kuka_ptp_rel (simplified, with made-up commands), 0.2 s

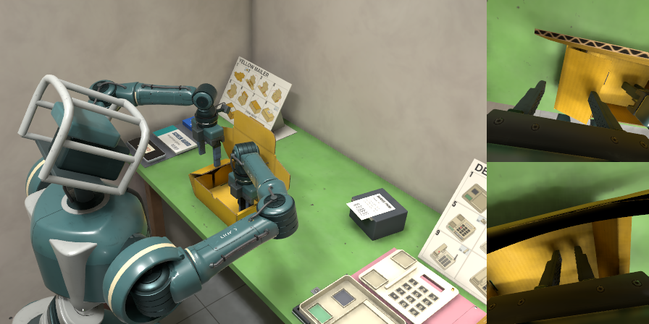R joints 98 10 -99 78 -80 84 -110, 487 7 835, 0 0 -100, -4 -100 0, 24. L joints 112 39 -102 91 107 -92 47, 493 190 935, 1 -1 -100, -5 -100 1, 74. Torso joints 255. Base. Camera -250 -874 1816, 52 63 -57, 77 -64 0

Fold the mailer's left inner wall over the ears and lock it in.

R: PTP_REL {A1 0.06, A2 0.00, A3 0.06, A4 -0.09, A5 0.09, A6 0.10, A7 -0.09}
R: GRIP(23.5)
L: PTP_REL {A1 -1.84, A2 -0.29, A3 -0.08, A4 0.29, A5 1.63, A6 4.07, A7 0.36}
L: GRIP(74.4)
SET_torso({t1 -1.2})
